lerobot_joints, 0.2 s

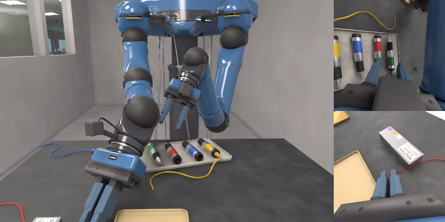R joints -14 61 31 -31 -53 -136, 871 -120 880, 70 -26 -67, -35 -94 0, 10. L joints -26 22 127 3 -110 43, 526 -20 954, 53 -33 -78, 11 -89 44, 40. Torso joints 537. Camera 1213 42 1158, -97 -10 -24, -10 99 -1
{"right_j1.pos": -13.5, "right_j2.pos": 61.0, "right_j3.pos": 30.8, "right_j4.pos": -31.0, "right_j5.pos": -53.4, "right_j6.pos": -136.1, "right_grip.pos": 11, "left_j1.pos": -26.4, "left_j2.pos": 21.6, "left_j3.pos": 126.8, "left_j4.pos": 3.3, "left_j5.pos": -109.8, "left_j6.pos": 42.5, "left_grip.pos": 42, "t1.pos": 537.3}

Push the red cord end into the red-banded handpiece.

{"right_j1.pos": -13.5, "right_j2.pos": 59.6, "right_j3.pos": 33.9, "right_j4.pos": -30.3, "right_j5.pos": -55.0, "right_j6.pos": -137.4, "right_grip.pos": 0, "left_j1.pos": -26.4, "left_j2.pos": 21.6, "left_j3.pos": 126.8, "left_j4.pos": 3.3, "left_j5.pos": -109.8, "left_j6.pos": 42.5, "left_grip.pos": 42, "t1.pos": 537.2}
